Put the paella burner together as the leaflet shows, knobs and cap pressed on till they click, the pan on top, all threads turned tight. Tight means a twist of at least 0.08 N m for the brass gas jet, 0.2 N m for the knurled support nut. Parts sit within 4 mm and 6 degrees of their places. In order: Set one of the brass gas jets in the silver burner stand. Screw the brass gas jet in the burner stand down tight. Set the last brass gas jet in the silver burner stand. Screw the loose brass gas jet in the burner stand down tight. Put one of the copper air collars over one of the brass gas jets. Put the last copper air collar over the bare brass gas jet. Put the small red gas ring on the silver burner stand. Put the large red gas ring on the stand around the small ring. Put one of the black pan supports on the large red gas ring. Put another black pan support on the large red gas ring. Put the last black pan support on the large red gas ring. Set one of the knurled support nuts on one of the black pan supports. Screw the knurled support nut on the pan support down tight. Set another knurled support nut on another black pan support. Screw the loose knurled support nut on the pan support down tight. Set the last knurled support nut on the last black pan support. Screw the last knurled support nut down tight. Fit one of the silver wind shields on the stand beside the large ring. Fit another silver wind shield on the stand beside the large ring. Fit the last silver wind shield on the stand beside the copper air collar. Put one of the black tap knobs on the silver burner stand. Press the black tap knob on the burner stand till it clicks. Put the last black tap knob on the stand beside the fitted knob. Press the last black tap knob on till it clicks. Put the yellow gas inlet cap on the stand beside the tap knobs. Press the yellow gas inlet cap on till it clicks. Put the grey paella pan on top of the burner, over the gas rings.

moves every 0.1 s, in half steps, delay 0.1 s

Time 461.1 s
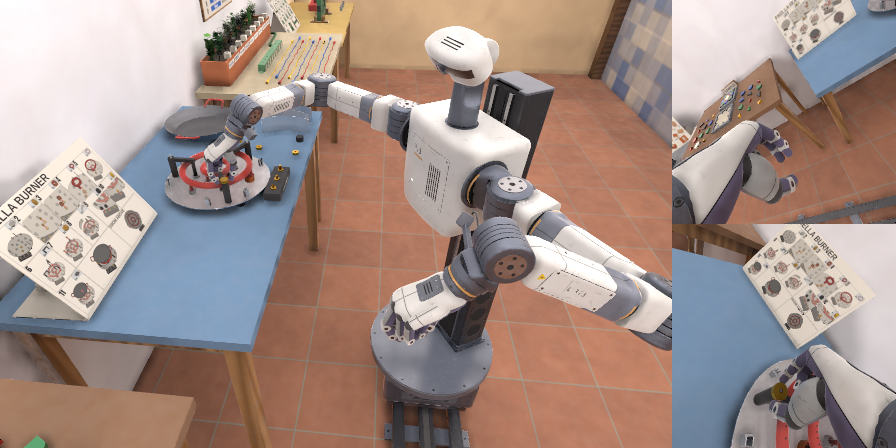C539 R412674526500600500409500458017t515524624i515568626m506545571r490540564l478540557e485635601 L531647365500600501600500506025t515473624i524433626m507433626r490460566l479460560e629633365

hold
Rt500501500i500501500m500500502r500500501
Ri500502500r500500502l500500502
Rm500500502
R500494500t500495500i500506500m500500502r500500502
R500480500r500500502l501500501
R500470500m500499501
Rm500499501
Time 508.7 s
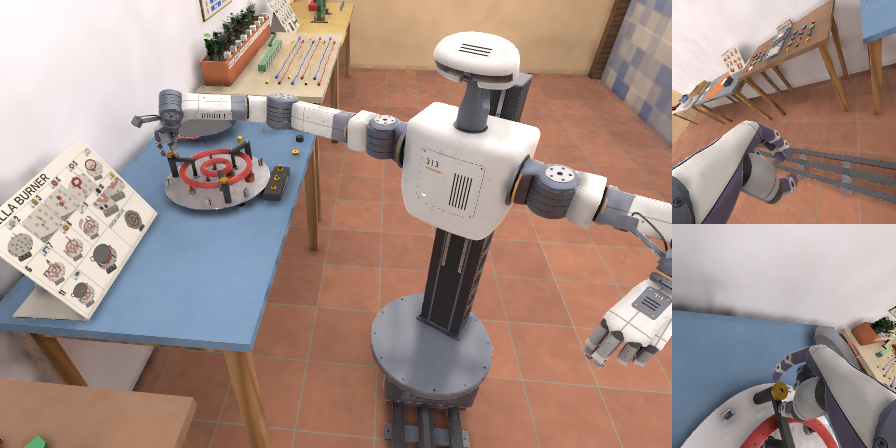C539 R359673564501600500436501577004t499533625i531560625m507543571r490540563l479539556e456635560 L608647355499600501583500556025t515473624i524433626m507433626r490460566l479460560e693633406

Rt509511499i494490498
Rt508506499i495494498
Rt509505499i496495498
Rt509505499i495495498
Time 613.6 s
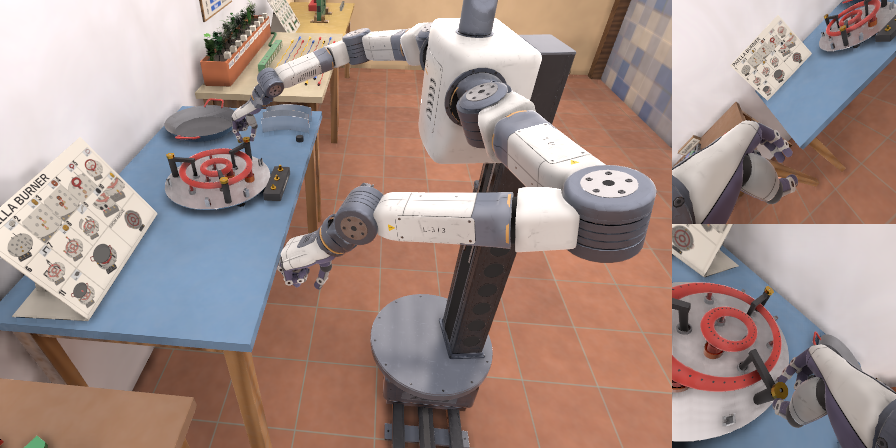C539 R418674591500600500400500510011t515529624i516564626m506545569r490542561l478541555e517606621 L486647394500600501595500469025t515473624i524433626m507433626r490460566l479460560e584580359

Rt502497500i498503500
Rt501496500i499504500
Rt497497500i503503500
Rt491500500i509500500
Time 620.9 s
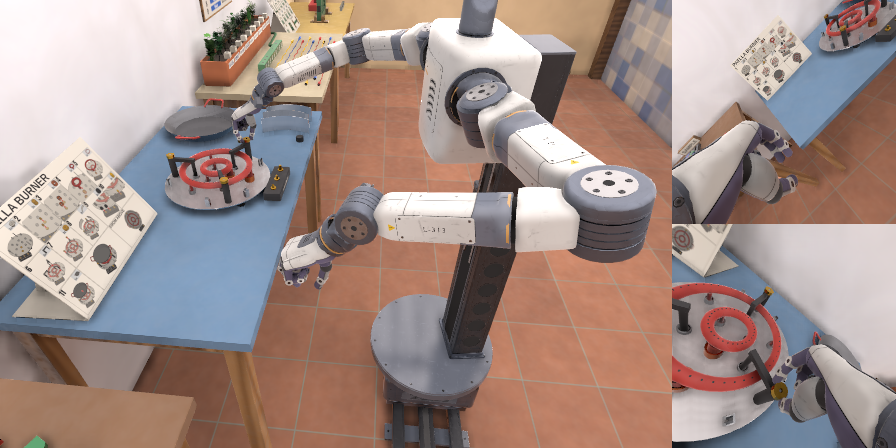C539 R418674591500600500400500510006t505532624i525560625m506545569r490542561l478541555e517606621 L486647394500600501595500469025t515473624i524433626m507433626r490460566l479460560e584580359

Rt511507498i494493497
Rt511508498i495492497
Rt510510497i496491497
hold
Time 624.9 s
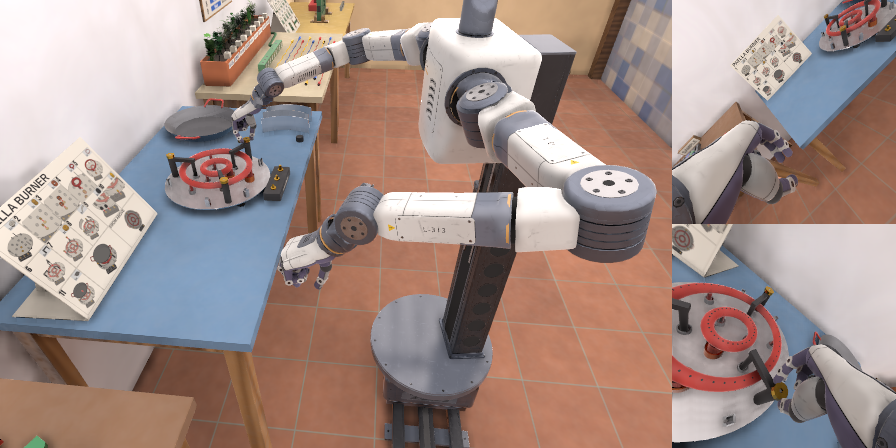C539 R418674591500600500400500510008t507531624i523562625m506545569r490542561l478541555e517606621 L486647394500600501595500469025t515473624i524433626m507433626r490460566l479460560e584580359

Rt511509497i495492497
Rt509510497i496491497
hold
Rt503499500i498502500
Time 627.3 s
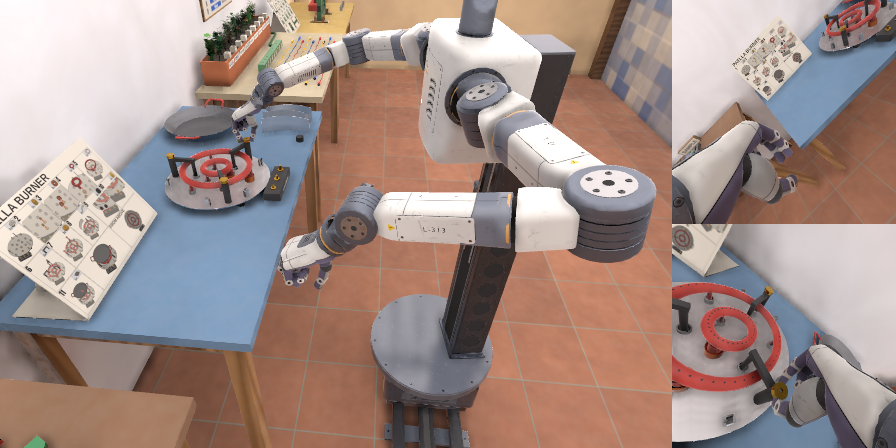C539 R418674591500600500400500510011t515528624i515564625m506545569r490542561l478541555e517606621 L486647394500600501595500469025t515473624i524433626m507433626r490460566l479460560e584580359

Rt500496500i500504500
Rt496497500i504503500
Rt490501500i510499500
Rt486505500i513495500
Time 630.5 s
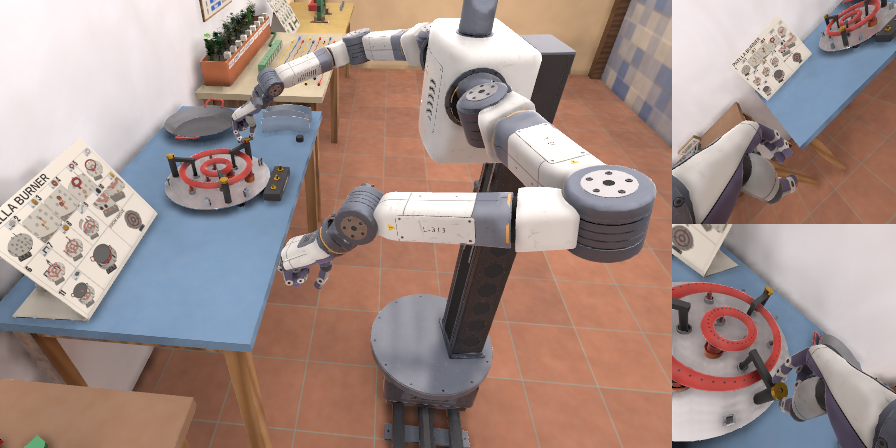C539 R418674591500600500400500510003t503534624i527559625m506545569r490542561l478541555e517606621 L486647394500600501595500469025t515473624i524433626m507433626r490460566l479460560e584580359

Rt511506498i494494497
Rt511507498i494493497
Rt511509497i495492497
Rt510510497i496491497
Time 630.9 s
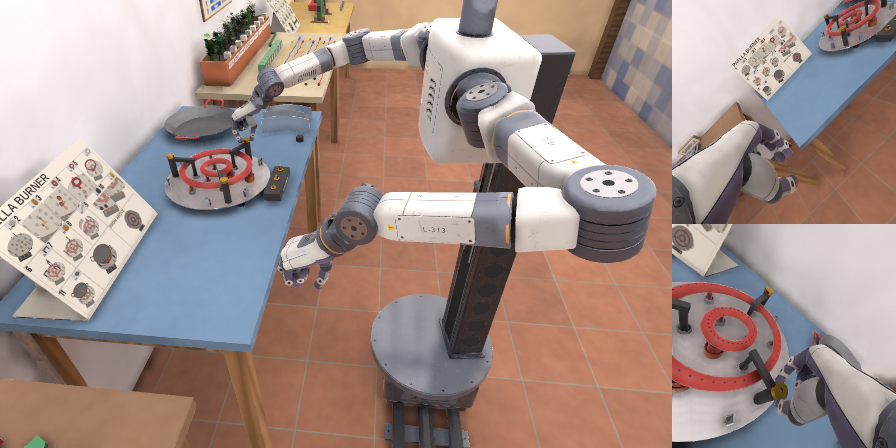C539 R418674591500600500400500510010t510529624i519563625m506545569r490542561l478541555e517606621 L486647394500600501595500469025t515473624i524433626m507433626r490460566l479460560e584580359

hold
Rt504499500i498501500
Rt502496500i499504500
Rt500496500i500504500
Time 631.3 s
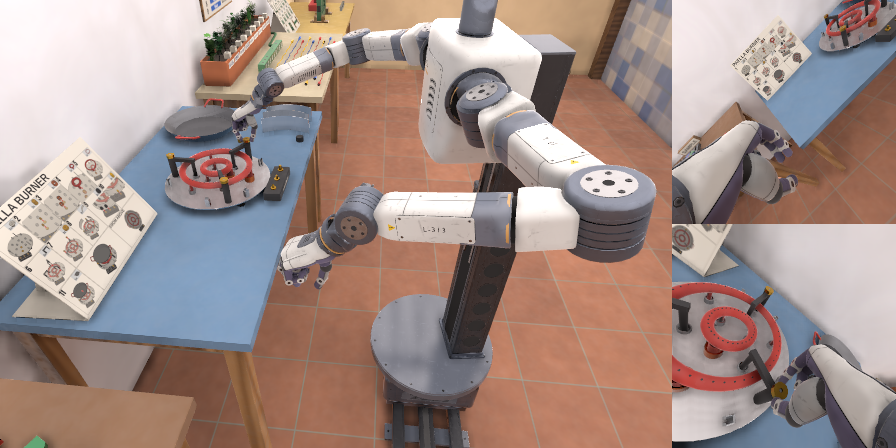C539 R418674591500600500400500510013t516527624i516565625m506545569r490542561l478541555e517606621 L486647394500600501595500469025t515473624i524433626m507433626r490460566l479460560e584580359

Rt495498500i505502500
Rt489502500i510499500
Rt486506500i513495500
Rt489508500i510493500
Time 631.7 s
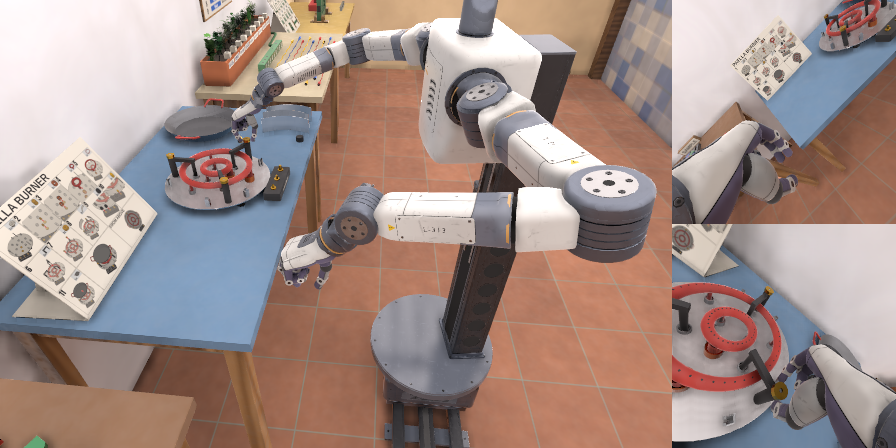C539 R418674591500600500400500510013t506527624i526565625m506545569r490542561l478541555e517606621 L486647394500600501595500469025t515473624i524433626m507433626r490460566l479460560e584580359

Rt496508499i504492499
Rt503509499i497491498
Rt507510499i494490498
Rt509507499
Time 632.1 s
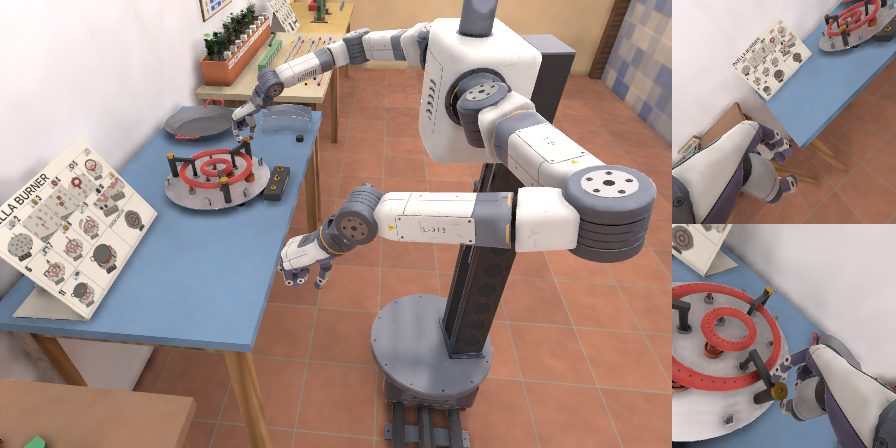C539 R418674591500600500400500510003t502534624i529558625m506545569r490542561l478541555e517606621 L486647394500600501595500469025t515473624i524433626m507433626r490460566l479460560e584580359

Rt509506499i496493498
Rt509506499i495494497
Rt510506499
Rt510506498i494494497
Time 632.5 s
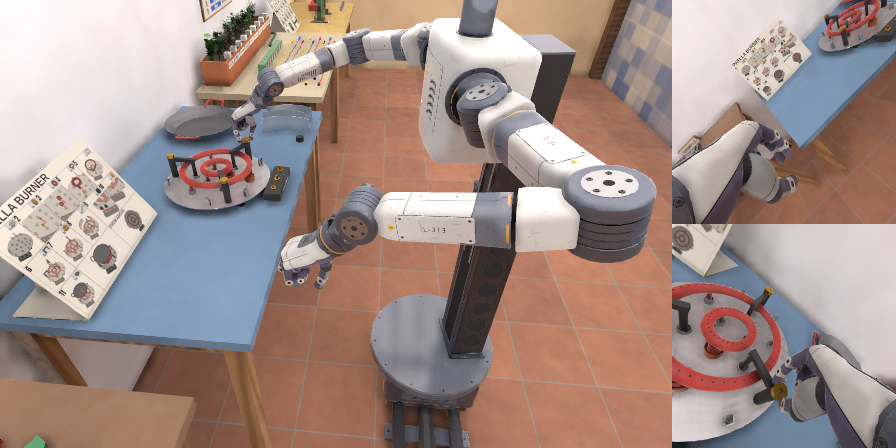C539 R418674591500600500400500510005t504532624i525560625m506545569r490542561l478541555e517606621 L486647394500600501595500469025t515473624i524433626m507433626r490460566l479460560e584580359

Rt511507498i494493497
Rt511508497i494492497
Rt511509497i495491497
hold
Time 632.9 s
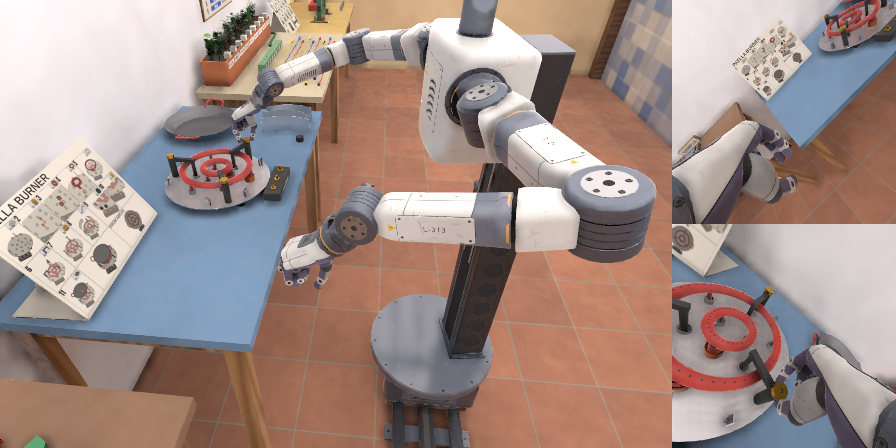C539 R418674591500600500400500510010t511529624i519563626m506545569r490542561l478541555e517606621 L486647394500600501595500469025t515473624i524433626m507433626r490460566l479460560e584580359

Rt504500500i497501500
Rt502497500i498503500
Rt501496500i499504500
Rt497497500i503503500
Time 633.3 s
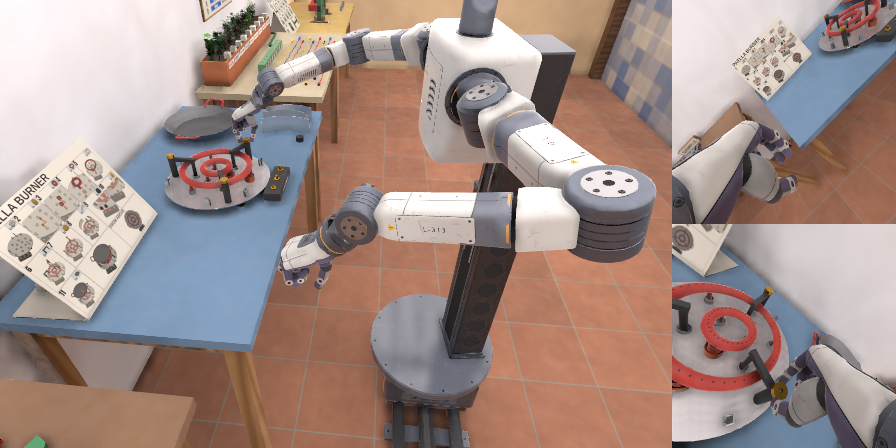C539 R418674591500600500400500510014t516527624i515565626m506545569r490542561l478541555e517606621 L486647394500600501595500469025t515473624i524433626m507433626r490460566l479460560e584580359

Rt491500500i509500500
Rt486504500i513496500
Rt487507500i513494500
Rt493508499i506493499
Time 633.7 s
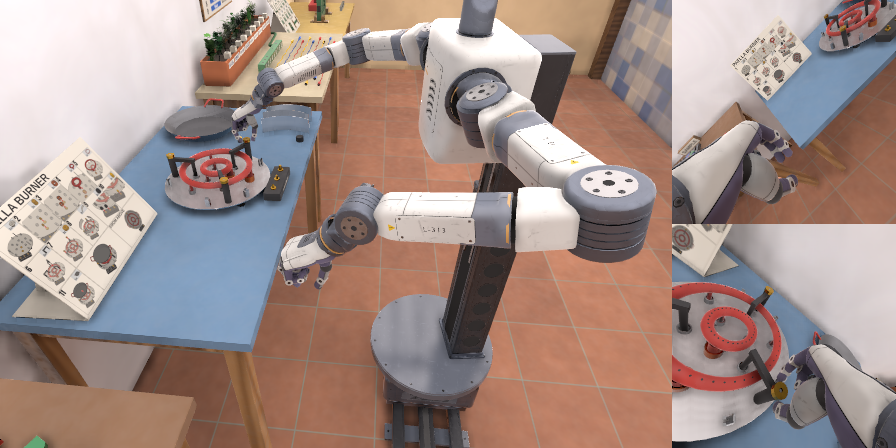C539 R418674591500600500400500510013t504527624i526565626m506545569r490542561l478541555e517606621 L486647394500600501595500469025t515473624i524433626m507433626r490460566l479460560e584580359

Rt501509499i499492498
Rt507511499i495490498
Rt508510499i495490498
Rt509506500i496493498
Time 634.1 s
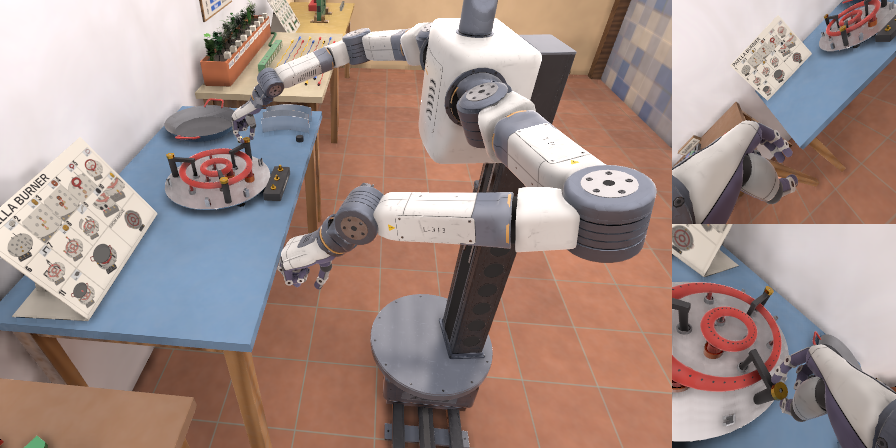C539 R418674591500600500400500510002t502534624i528558625m506545569r490542561l478541555e517606621 L486647394500600501595500469025t515473624i524433626m507433626r490460566l479460560e584580359

Rt509506499i495493497
Rt509506499i494494497
Rt510506498i494494497
Rt511507498i494493497
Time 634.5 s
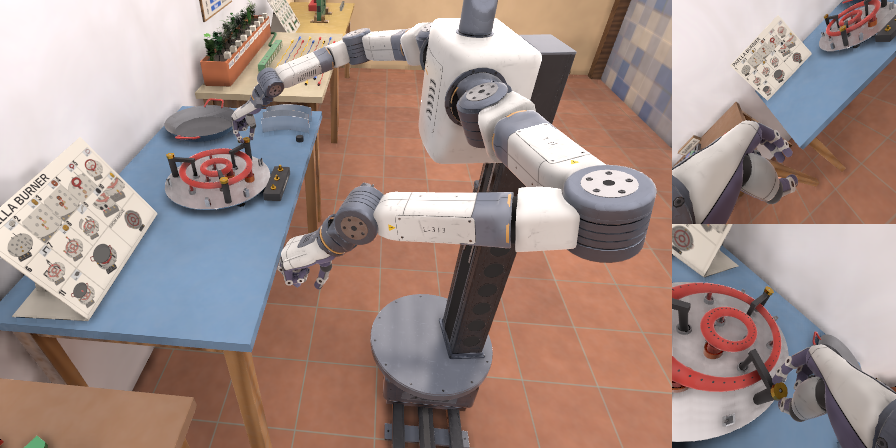C539 R418674591500600500400500510005t504533624i525560625m506545569r490542561l478541555e517606621 L486647394500600501595500469025t515473624i524433626m507433626r490460566l479460560e584580359

Rt512508497i494493497
Rt511509497i494492497
Rt510510497
hold
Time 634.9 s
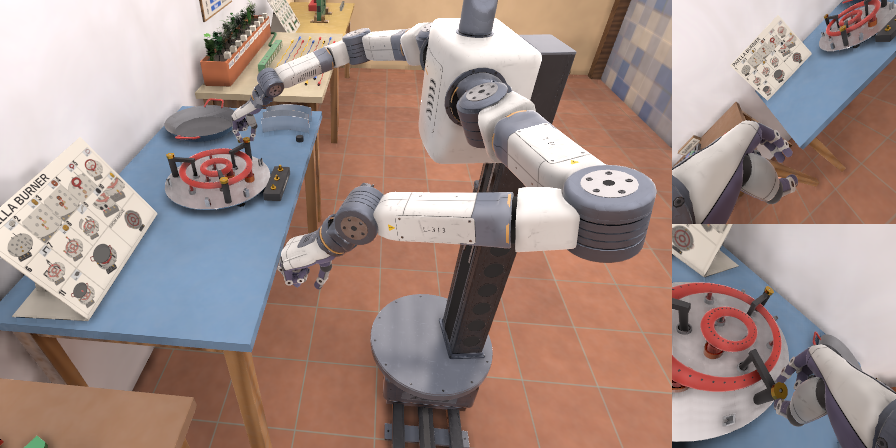C539 R418674591500600500400500510010t512529624i517563625m506545569r490542561l478541555e517606621 L486647394500600501595500469025t515473624i524433626m507433626r490460566l479460560e584580359

Rt503499500i499502500
Rt502496500i499505500
Rt500496500i501504500
Rt494498500i506502500
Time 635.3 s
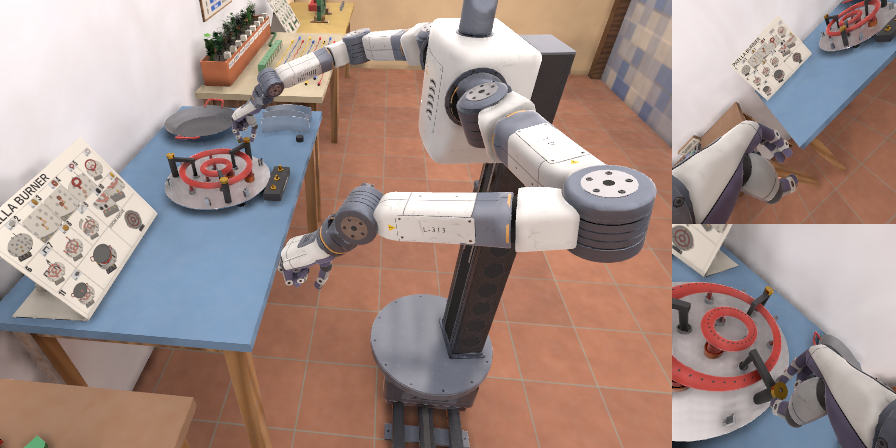C539 R418674591500600500400500510015t516526624i516566625m506545569r490542561l478541555e517606621 L486647394500600501595500469025t515473624i524433626m507433626r490460566l479460560e584580359

Rt488502500i512497500
Rt485506500i513494500
Rt490508499i509493499
Rt498509499i502492499
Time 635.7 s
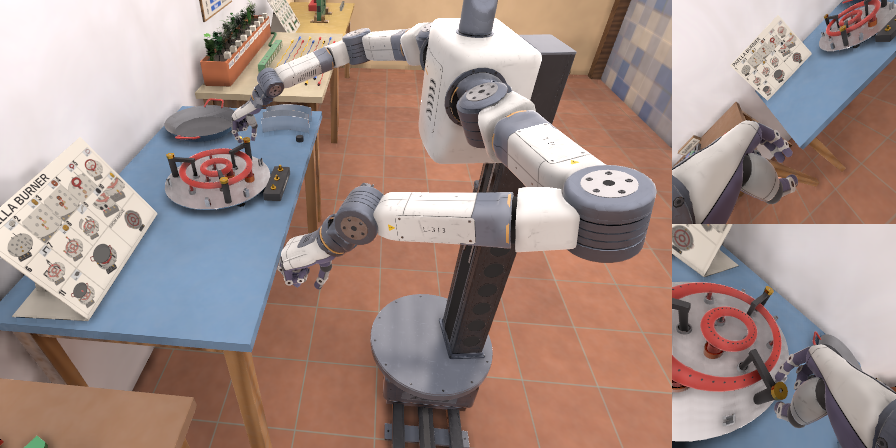C539 R418674591500600500400500510009t501530624i530562625m506545569r490542561l478541555e517606621 L486647394500600501595500469025t515473624i524433626m507433626r490460566l479460560e584580359

Rt505510499i496491498
Rt508510499i494490498
Rt508506500i495493498
Rt509506499
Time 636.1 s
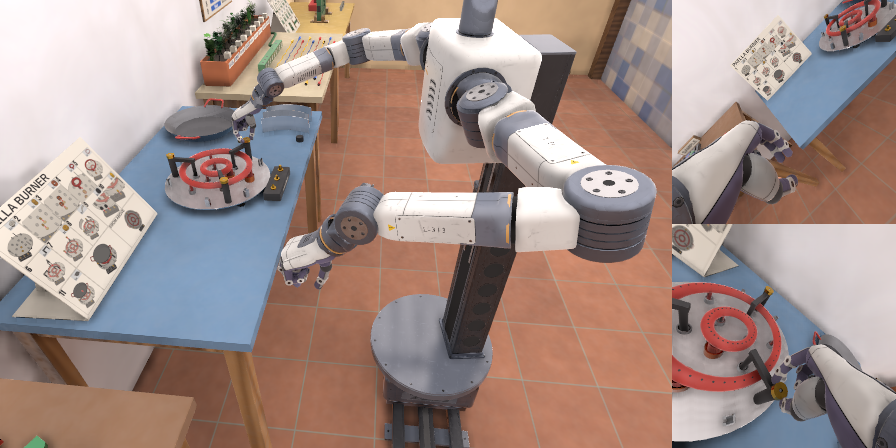C539 R418674591500600500400500510003t503534624i528558625m506545569r490542561l478541555e517606621 L486647394500600501595500469025t515473624i524433626m507433626r490460566l479460560e584580359

R500502500t509506499i495494498
Rt510506498i495494497
Rt511506498i494494497
Rt511507498i494493497
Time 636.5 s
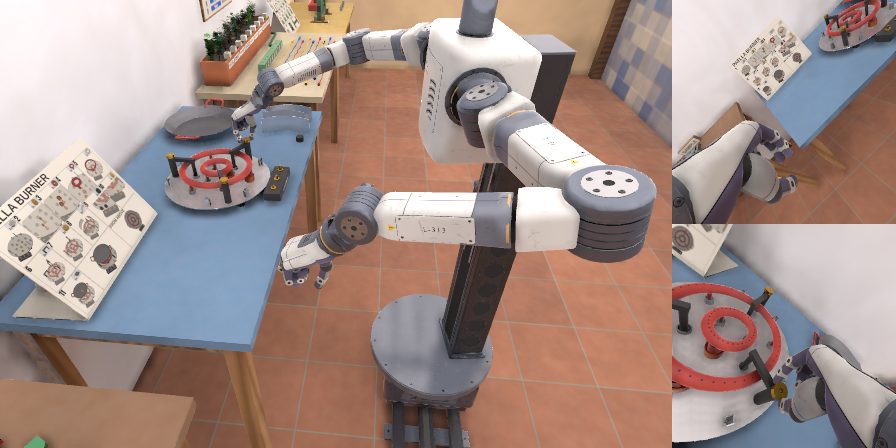C539 R418674591500600500400500510007t506531624i524561625m506545569r490542561l478541555e517606621 L486647394500600501595500469025t515473624i524433626m507433626r490460566l479460560e584580359

Rt511508498i494492497
Rt510510497i495491497
Rt509511497
Rt504500500i498501500
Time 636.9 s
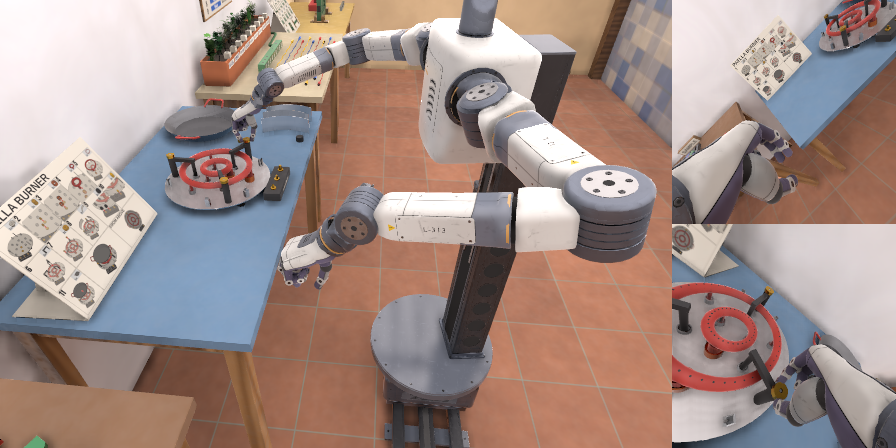C539 R418674591500600500400500510011t514529624i516563625m506545569r490542561l478541555e517606621 L486647394500600501595500469025t515473624i524433626m507433626r490460566l479460560e584580359

Rt502497500i499504500
Rt501496500i500504500
Rt496497499i504503499
Rt490501500i510499500
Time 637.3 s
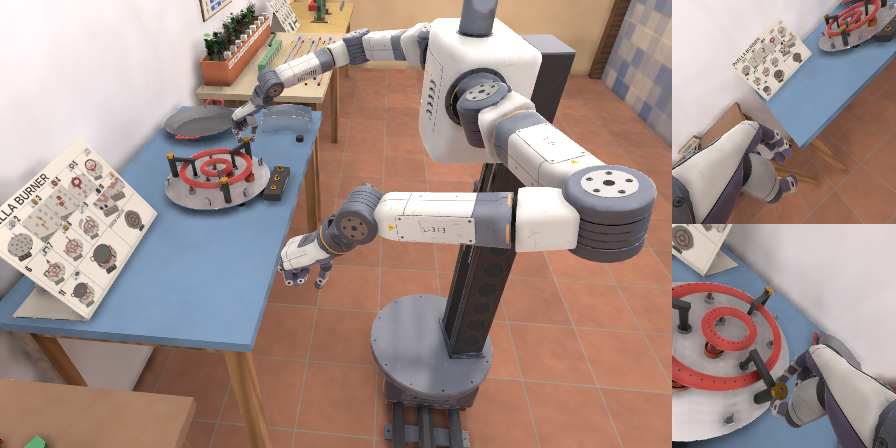C539 R418674591500600500400500510016t516526624i516567625m506545569r490542561l478541555e517606621 L486647394500600501595500469025t515473624i524433626m507433626r490460566l479460560e584580359

Rt486505500i513495500
Rt488507500i512493500
Rt495508499i505493499
Rt502509499i498491498
